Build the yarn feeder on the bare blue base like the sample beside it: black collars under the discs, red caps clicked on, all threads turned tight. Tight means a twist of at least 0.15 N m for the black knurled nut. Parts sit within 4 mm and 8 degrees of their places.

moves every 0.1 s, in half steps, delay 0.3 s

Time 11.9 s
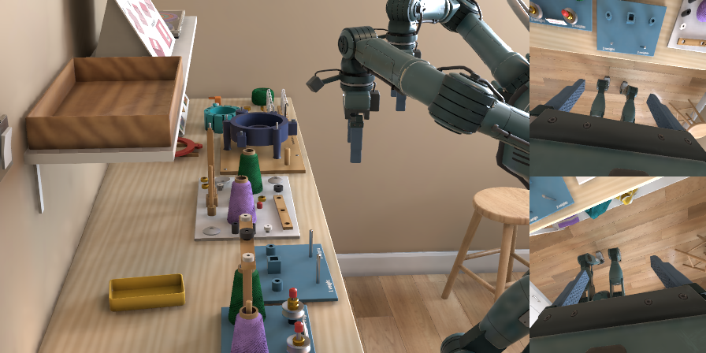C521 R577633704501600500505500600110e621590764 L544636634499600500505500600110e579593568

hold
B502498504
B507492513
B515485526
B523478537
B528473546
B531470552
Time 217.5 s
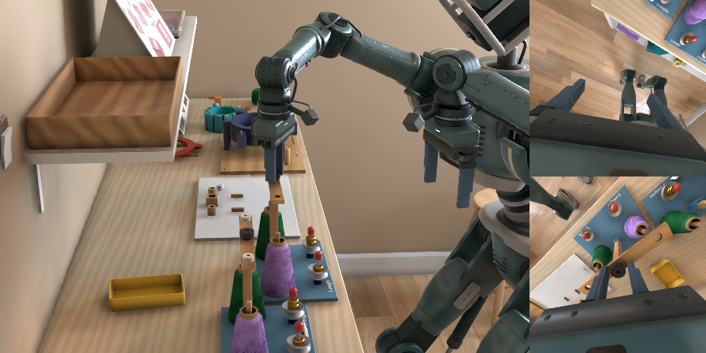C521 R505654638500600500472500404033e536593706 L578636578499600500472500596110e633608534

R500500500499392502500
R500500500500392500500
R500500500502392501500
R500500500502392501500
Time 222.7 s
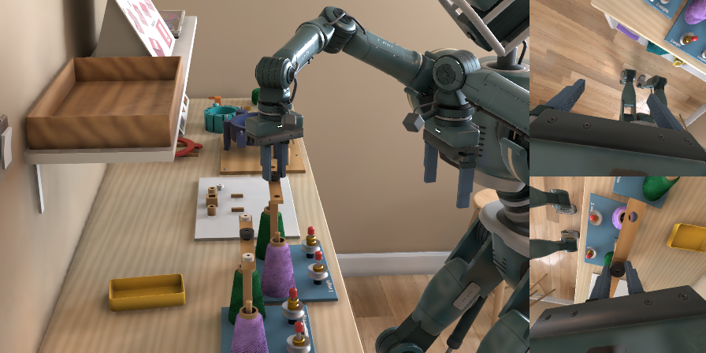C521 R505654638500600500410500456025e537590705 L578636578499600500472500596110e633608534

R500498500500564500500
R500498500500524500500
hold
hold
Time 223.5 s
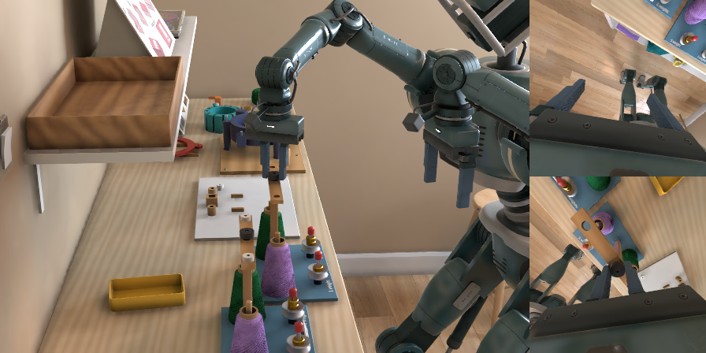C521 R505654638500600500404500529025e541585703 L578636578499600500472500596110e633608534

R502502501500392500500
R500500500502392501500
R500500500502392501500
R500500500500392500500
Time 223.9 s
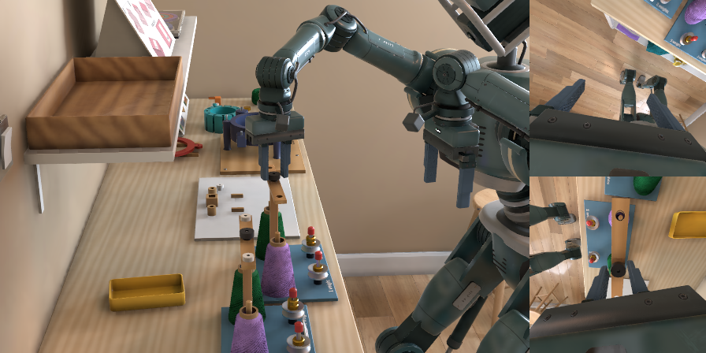C521 R505654638500600499412500453033e538589705 L578636578499600500472500596110e633608534

R500500500500394500500e494512503
R500502500500392500500
R500500500502392501500
R499500502500392500500
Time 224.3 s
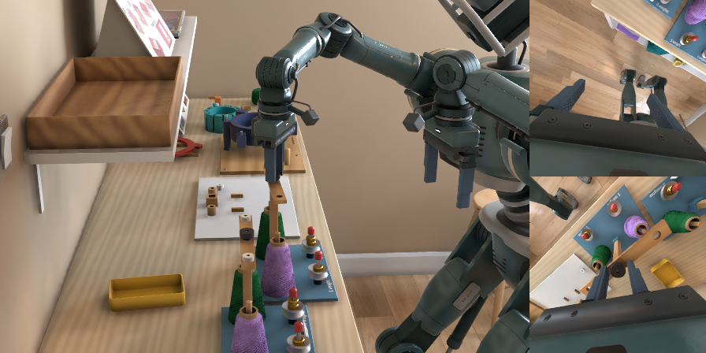C521 R505654638500600500471500404033e536593707 L578636578499600500472500596110e633608534

R500500500500392500500
R500502500500392500500
R500502500502392501500
R500500500502392501500
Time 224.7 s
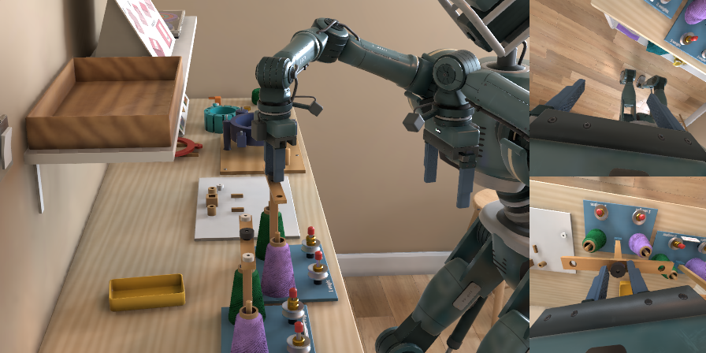C521 R505654638500600500540500408033e534596708 L578636578499600500472500596110e633609534

R500500500500392500500e496508500
R499500502500392500500
R500500500500392500500
R500500500500392500500
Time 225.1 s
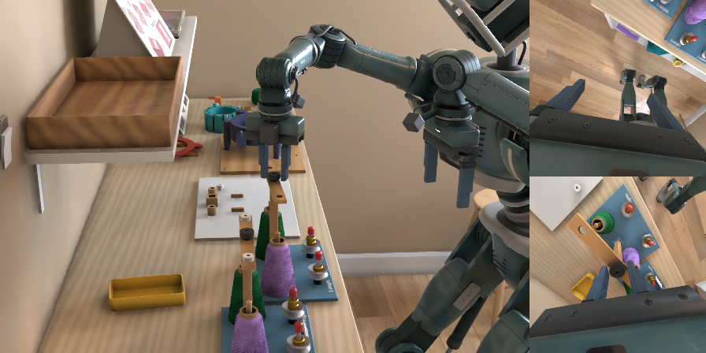C521 R505654638500600500597500474033e533600708 L578636578499600500472500596110e633609534

R500500500500394500500
R500500500502394501500
R501502498502392501500
R501502498500392500500
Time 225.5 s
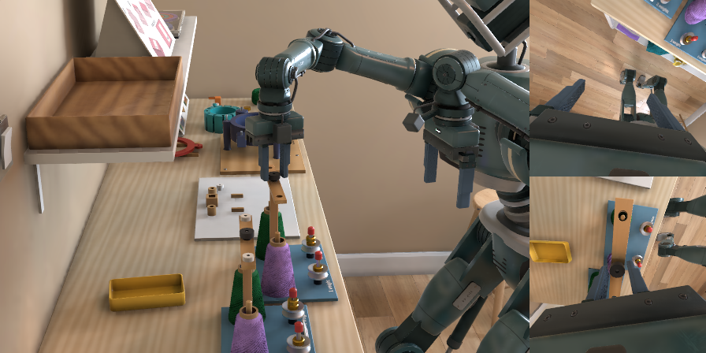C521 R505654638500600499586500551033e532602709 L578636578499600500472500596110e633608534

R500500500501392498500e499504497
R499500502502392501500
R500500500502392501500
R500500500500392500500
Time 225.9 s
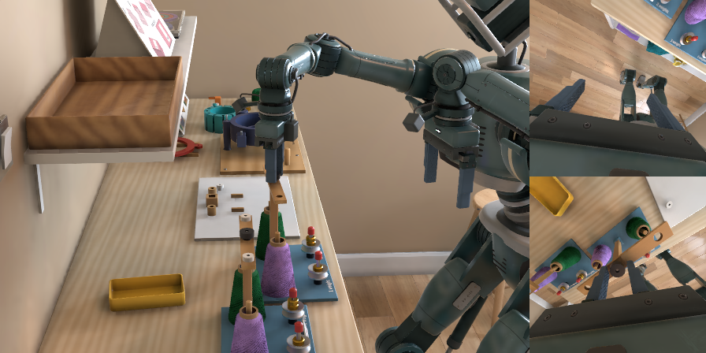C521 R505654638500600499523501597033e531605709 L578636578499600500472500596110e633608534

R500500500500392500500
R500500500500398500500
R500502500501436498500
R500500500500478500500
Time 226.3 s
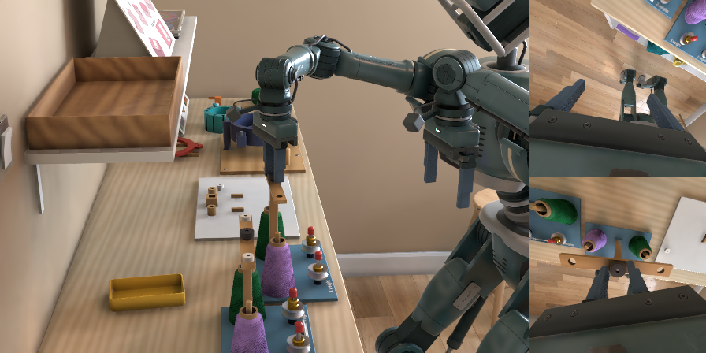C521 R505654638500600499447500585033e530606708 L578636578499600500472500596110e633609534

hold
hold
R498500499500544500467
R498500499500588500500
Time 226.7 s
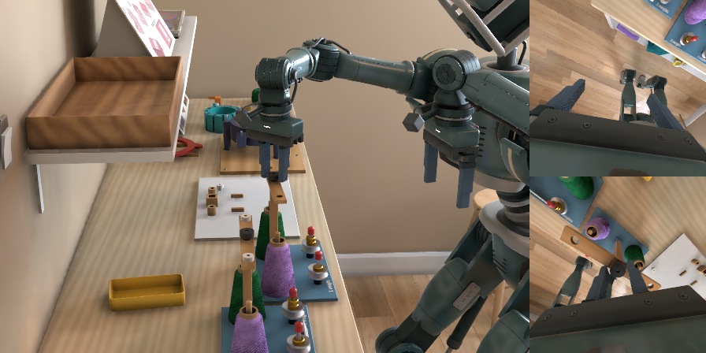C521 R505654638500600500419500558033e530608709 L578636578499600500472500596110e633608534

R500500500500608500500
R500500500500608500500e504484500
R500500500500608500500
R500500500500608500500
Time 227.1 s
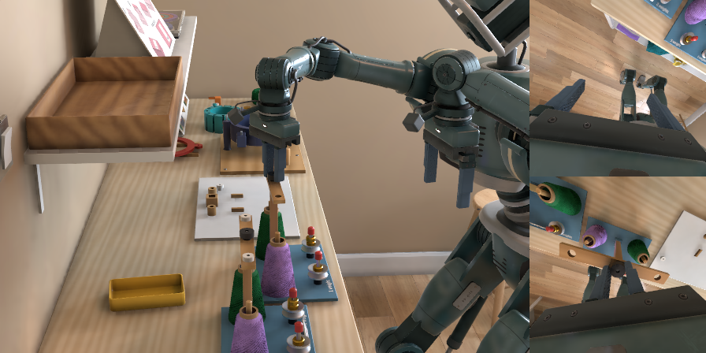C521 R505654638500600500441500580026e530607708 L578636578499600500472500596110e633608534

R500500500500610500500
R500500500500608500500
R500500500500608500500
R500500500499602502500
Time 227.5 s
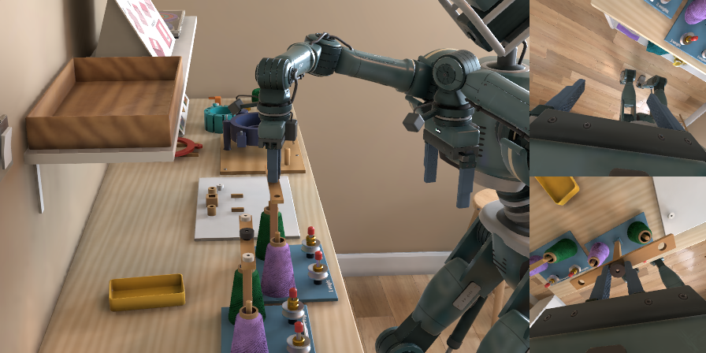C521 R505654638500600500526500597025e531605708 L578636578499600500472500596110e633608534

R500500500499578502500
R500498500497552501500
R500498500498540499500
R500498500500536500500e504488500
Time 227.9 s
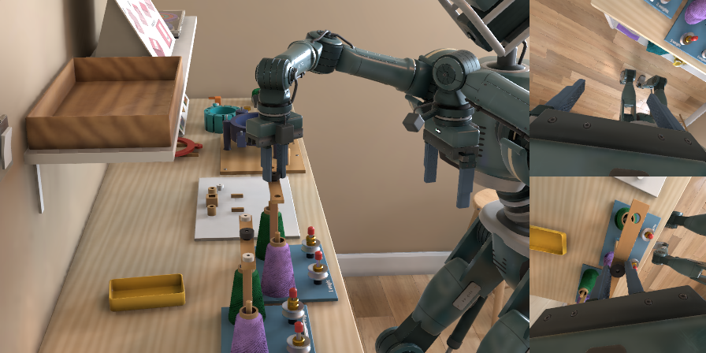C521 R505654638500600500585500552025e531603708 L578636578499600500472500596110e633608534

R500500500500534500500
R500500500500540500500
R500500500500566500500
R500500500500592500500
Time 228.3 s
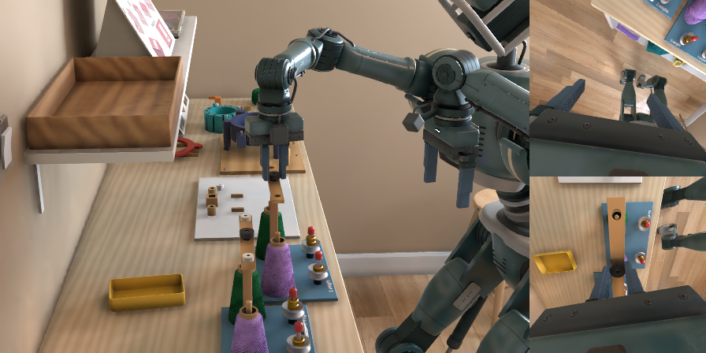C521 R505654638500600500597500524025e532602708 L578636578499600500472500596110e633608534

R500498500500604500500
R500498500500606500500
R500498500500608500500
R500498500500608500500e509480496
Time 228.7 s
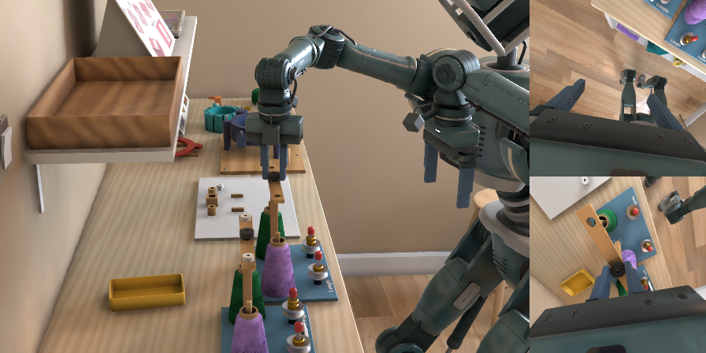C521 R505654638500600500596500471025e532600708 L578636578499600500472500596110e633608534

R500500500500608500500
R500500500500608500500
R501498498500608500500
R501498498500608500500
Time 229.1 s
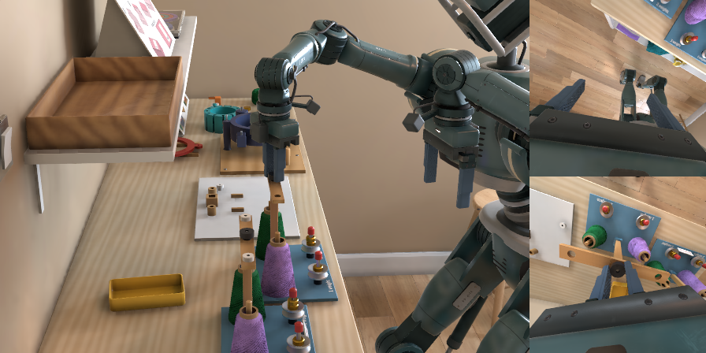C521 R505654638501600500546500411025e534597707 L578636578499600500472500596110e633608534

R501498498500608500500
R500500500500608500500
R500500500500608500500
R500498500500608500500e515476494
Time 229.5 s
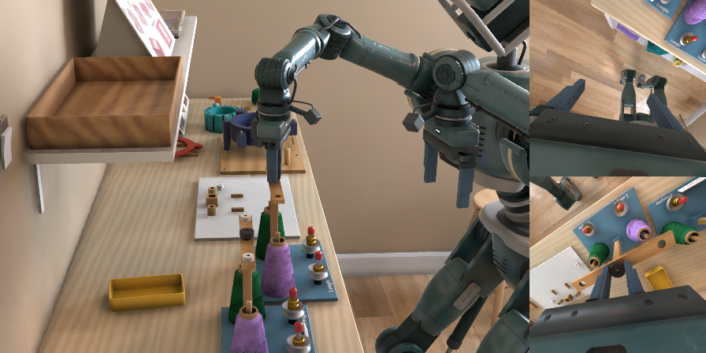C521 R505654638500600500469500405025e535594707 L578636578499600500472500596110e633609534

R500498500500608500500
R502498501500608500500
R502500501500608500500
R500500500500600500500
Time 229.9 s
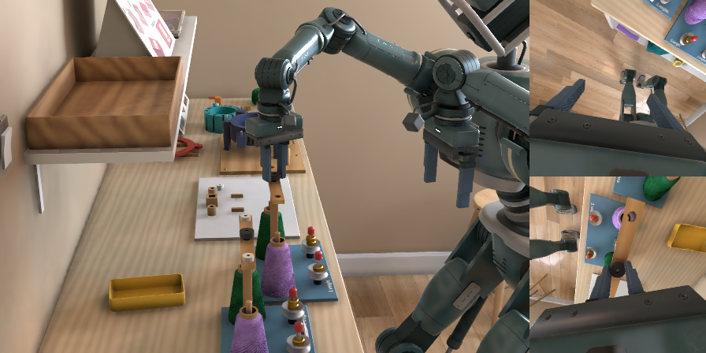C521 R505654638500600500410500456025e537590705 L578636578499600500472500596110e633608534

R500500500500564500500e513484489
hold
R500498500500504500500
hold
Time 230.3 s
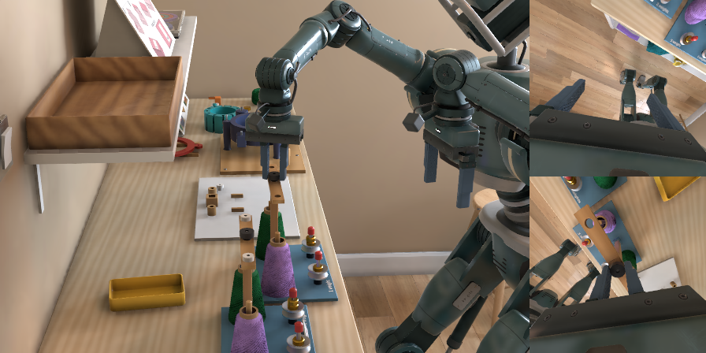C521 R505654638500600500404500528025e540586704 L578636578499600500472500596110e633608534

hold
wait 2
R500500500500456500510
R500500500500410500508
R500500500500392500500
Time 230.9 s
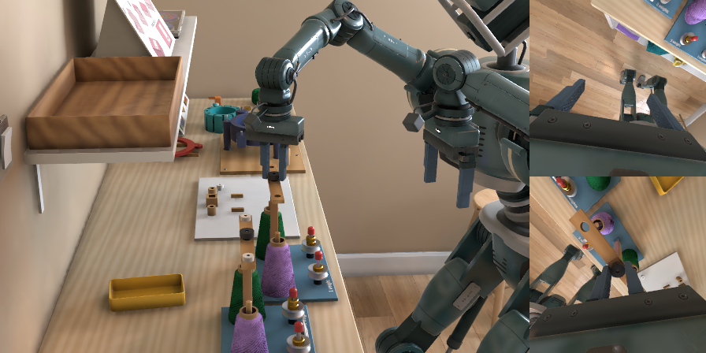C521 R505654638500600500406500533025e541585703 L578636578499600500472500596110e633608534

R500500500500394500500
R500500500502394501500
R499502502502392501500
R499500502500392500500
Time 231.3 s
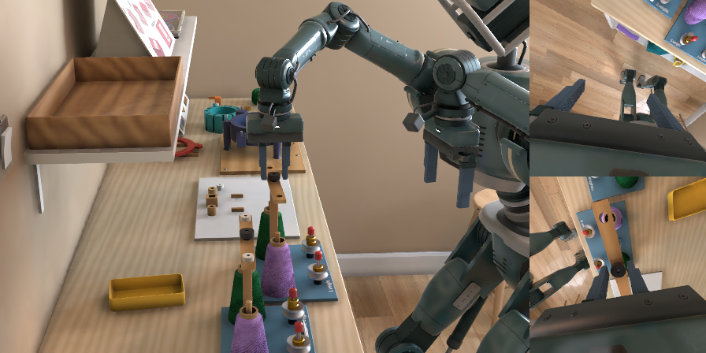C521 R505654638500600500402500481033e539588704 L578636578499600500472500596110e633608534

R500500500500392500500
R500500500500392500500
R500502500500392500500
R500500500500392500500
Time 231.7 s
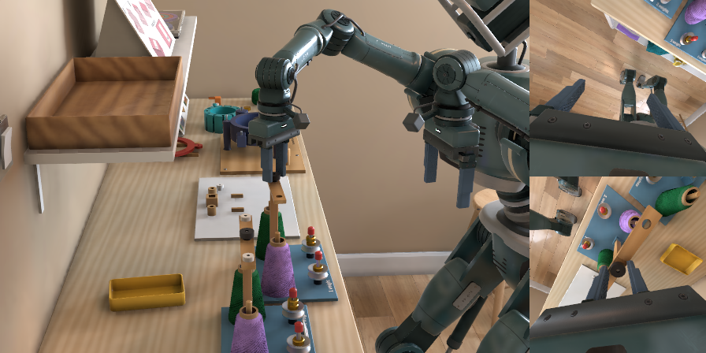C521 R505654638500600500444500417033e536592706 L578636578499600500472500596110e633608534

R500500500500392500500e495510502
R500500500502392501500
R500500500500392500500
R500502500500392500500
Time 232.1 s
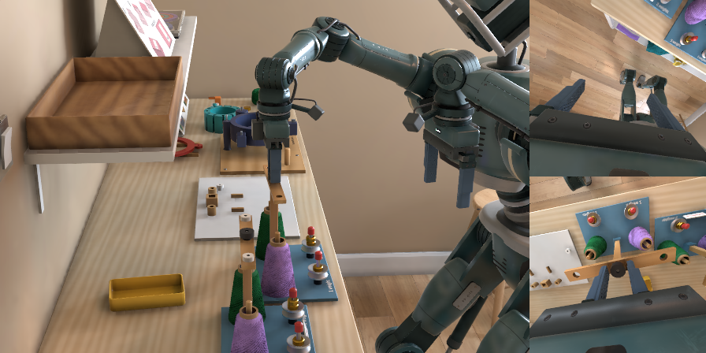C521 R505654638500600500521500402033e534596707 L578636578499600500472500596110e633608534

R499500502500392500500
R500500500500392500500
R500500500500392500500
R500500500500392500500
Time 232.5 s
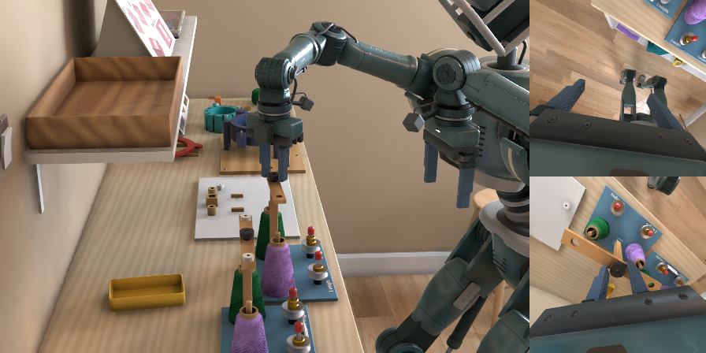C521 R505654638500600500584500447033e533599708 L578636578499600500472500596110e633608534

R500500500500392500500e497508501
R500500500500392500500
R500500500502392501500
R500500500500392500500
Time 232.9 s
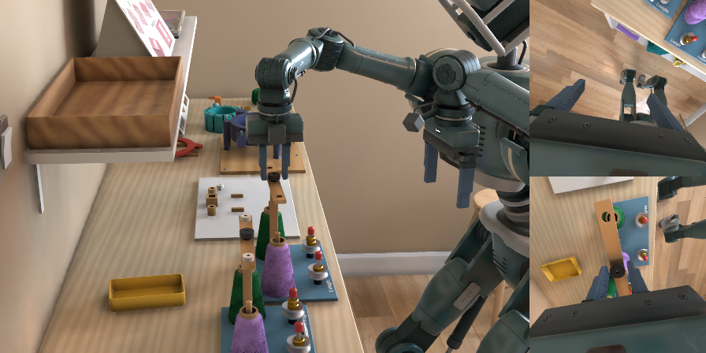C521 R505654638500600500597500523033e532602708 L578636578499600500472500596110e633608534

R500500500500392500500
R500500500500392500500
R500502500502392501500
R500500500500392500500e497506496
